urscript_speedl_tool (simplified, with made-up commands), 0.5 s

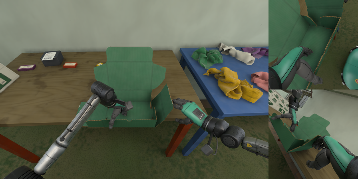R 184 478 324, -39 78 49, -50 -62 60, 55, tips 15 12 124, 21 82 125, 4 82 125, -12 83 122, -27 84 109. L -77 520 315, -16 94 -30, -48 -34 -81, 96, tips 15 9 123, 21 -105 124, 4 -107 124, -13 -107 122, -28 -104 102. Base. Head -2 40. Camera 1336, 0 71 71, 100 0 0

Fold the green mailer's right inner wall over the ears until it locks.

right: speedl(in_tool([0.004, 0.035, -0.009, 0.20, 0.05, -0.15]), a=5)
right: rq_move(109)
right: set_thumb([0.000, 0.000, 0.000])
right: set_index([0.000, 0.000, 0.000])
right: set_middle([0.000, 0.000, 0.000])
right: set_ring([0.000, 0.000, 0.000])
right: set_little([0.000, 0.000, 0.000])
left: speedl(in_tool([0.000, 0.000, 0.000, 0.00, 0.00, 0.00]), a=5)
left: rq_move(0)
left: set_thumb([0.000, 0.000, 0.000])
left: set_index([0.000, 0.000, 0.000])
left: set_middle([0.000, 0.002, 0.003])
left: set_ring([0.000, 0.000, 0.000])
left: set_little([0.000, 0.000, 0.000])
set_base([0.000, 0.000, 0.000])
set_head([0.00, 0.00])
